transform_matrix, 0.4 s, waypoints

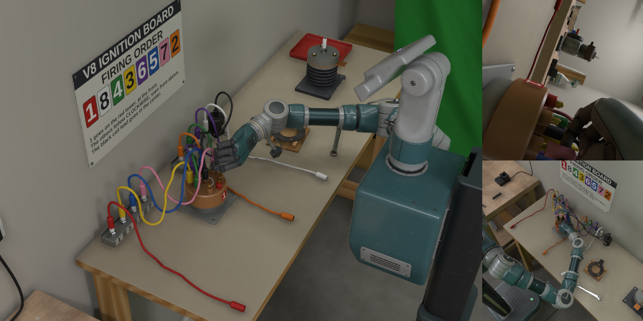R 563 -104 115, 79 54 -28, -53 84 11, 3, tips 17 34 106, 19 58 108, 7 45 63, -11 43 56, -22 42 51. Base. Camera -128 1003 1209, 36 -68 -64, -88 -48 0
matrix: -0.299 -0.531 0.793 0.563 -0.061 0.840 0.539 -0.104 -0.952 0.113 -0.284 0.115; gripper: 0.003; thumb: 0.017 0.034 0.106; index: 0.019 0.058 0.108; middle: 0.007 0.045 0.063; ring: -0.011 0.043 0.056; little: -0.022 0.042 0.051
base: 0.000 0.000 0.000

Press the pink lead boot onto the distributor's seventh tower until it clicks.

matrix: -0.351 -0.522 0.777 0.562 0.012 0.828 0.561 -0.104 -0.936 0.206 -0.284 0.098; gripper: 0.000; thumb: 0.020 0.049 0.098; index: 0.021 0.043 0.098; middle: 0.007 0.044 0.063; ring: -0.010 0.043 0.056
